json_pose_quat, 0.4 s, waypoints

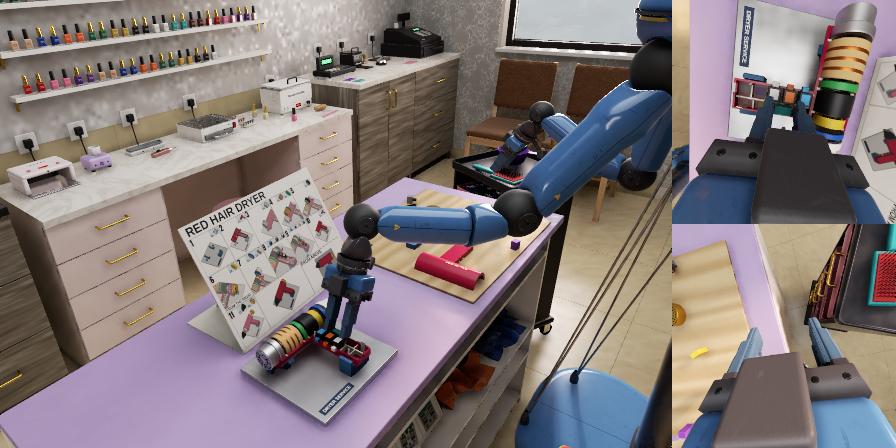R 533 -255 119, 50 -5 -87, -9 -100 0, 68. L 476 706 80, 0 40 -92, 100 0 0, 31. Base. Camera -39 1313 730, 57 -68 -46, -78 -63 -4
{"right": {"position": [0.533, -0.255, 0.119], "rotation": [0.012, 0.965, -0.044, 0.258], "gripper": 0.068}, "left": {"position": [0.476, 0.706, 0.080], "rotation": [0.145, -0.694, -0.691, -0.145], "gripper": 0.031}, "base": [0.000, 0.000, 0.000]}

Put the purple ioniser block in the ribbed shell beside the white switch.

{"left": {"position": [0.467, 0.663, 0.104], "rotation": [0.136, -0.734, -0.647, -0.154]}}
